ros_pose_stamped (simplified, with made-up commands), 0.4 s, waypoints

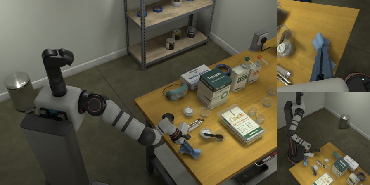R 206 -613 50, -9 -69 -72, -99 13 0, 2. Camera -769 -603 1458, 68 19 -71, 25 -97 -2
pose: {position: {x: 0.2063, y: -0.6126, z: 0.0499}, orientation: {x: 0.610, y: -0.698, z: 0.246, w: 0.282}}
gripper: {position: 0.0024}

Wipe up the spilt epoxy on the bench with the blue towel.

pose: {position: {x: 0.2055, y: -0.6127, z: 0.0499}, orientation: {x: 0.608, y: -0.701, z: 0.244, w: 0.283}}
gripper: {position: 0.0000}
